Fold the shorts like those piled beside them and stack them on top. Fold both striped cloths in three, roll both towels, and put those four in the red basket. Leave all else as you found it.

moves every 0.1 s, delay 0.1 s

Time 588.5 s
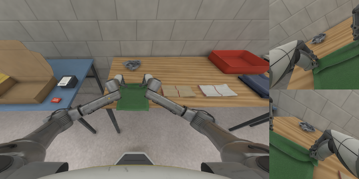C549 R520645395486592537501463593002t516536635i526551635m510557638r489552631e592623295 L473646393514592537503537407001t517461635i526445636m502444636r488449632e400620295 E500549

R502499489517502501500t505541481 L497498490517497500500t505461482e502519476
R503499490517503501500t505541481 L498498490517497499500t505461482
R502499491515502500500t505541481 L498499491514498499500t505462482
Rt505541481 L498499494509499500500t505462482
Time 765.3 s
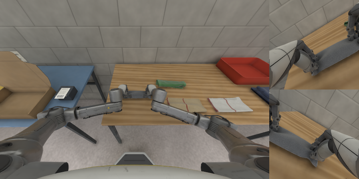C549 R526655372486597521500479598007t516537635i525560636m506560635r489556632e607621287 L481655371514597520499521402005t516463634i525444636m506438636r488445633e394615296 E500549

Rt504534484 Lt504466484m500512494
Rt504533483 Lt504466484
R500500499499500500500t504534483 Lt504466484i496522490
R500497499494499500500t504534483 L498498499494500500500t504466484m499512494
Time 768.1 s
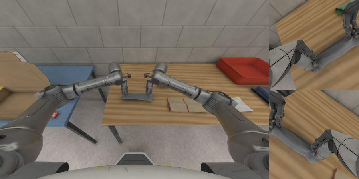C549 R526644366489588454490545589000t517543634i526559636m507558635r489552631e603599309 L481644366511588455490456411000t517459635i526444636m505443636r489453629e398593315 E500549

Rt504535482 Lt505464482
Rt504535482 Lt505464482
Rt504535482 Lt505464482
Rt504535482 Lt505464482
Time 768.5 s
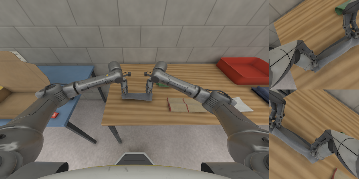C549 R526644366489587453490547588000t517543634i526558636m507558635r489552631e603599310 L481644366511587453490454412000t517459635i527445636m505443636r489453629e399592315 E500549

Rt504535482 L499500500500500501500t505464482
R502501503498500499500t504535482 L499501503498500501500t505464482
R502503506495499499500t504535482 L498503506495500501500t505464482
R501504508494499499500t504535482 L498504507494501501500t505464482
R501504508494499500500t504535482 L498504508494501501500t505464482
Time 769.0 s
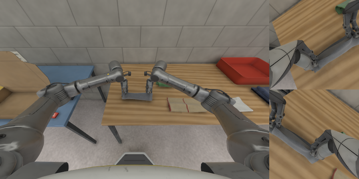C549 R527644368490586449490550586000t517543634i526558636m507558635r489552631e601598312 L481644367511586449490450414000t517459635i527445636m505443636r489453629e401592317 E500549

R502504507494500500500t504535482 L499504507494501500500t505464482
R502504506494499499500t504535482 L499504507494501500500t505464482
R501505507494499499500t504535482 L498505507495501501500t505464482
R501506507494499499500t504535482 L498506507495501501500t505464482
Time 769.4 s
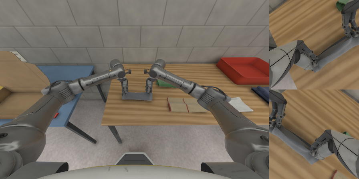C549 R527646370490580441489558581000t517543634i526558636m507557634r489552631e597596314 L481646370510580441489442419000t517459635i527446636m505443636r489453629e405591319 E500549

R502507507494499499500t504535482 L498507506494501501500t505464482
R502506507495499499500t504535482 L498507506494501501500t505464482
R502507507495499500500t504535482 L499507507494501501500t505464482
R502507506494500500500t504535482 L498507507494501501500t505464482
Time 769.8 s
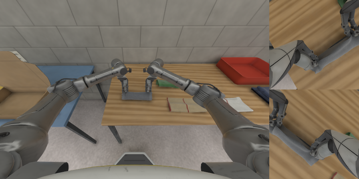C549 R527648373492575434488565575000t517543634i526558636m507557634r489552631e592595318 L481648372508575434488435425000t517459635i527446636m505443636r489453629e411590322 E500549

R502507505495500499500t504535482 L498507505495500501500t505464482
R501507504496499499500t504535482 L498507503496500500500t505464482
R501507503496499499500t504535482 L498507503496501500500t505464482
R502507503495499499500t504535483 L498507503496501501500t505464482
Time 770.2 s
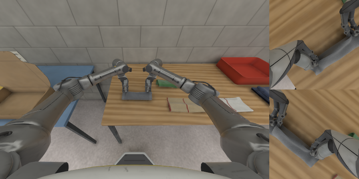C549 R526651375492569428487571570000t517543634i526558636m507557634r489552631e586594320 L481651374508569428487429431000t517459635i527446636m505443636r489453629e416590323 E500549

R502507503495499499500t504535483 L499507504496501501500t505464482
R502507503496499499500t504535482 L498507503496501501500t505464482
R502505501t504535482 L498505501t505464482
Rt504535482 Lt505464482
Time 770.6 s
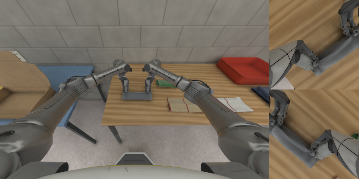C549 R526653376493564423487576564000t517543634i526558636m507557634r489552631e580593322 L481654376507564423486425436000t517459635i527446636m505443636r489453629e423589325 E500549

R502500499t504535482 Lt505464482
Rt504535482 Lt505464482
R502499499t504535482 L497500499t505464482
R502496497503501500500t504535482 L497496498503499501500t505464482e494497499
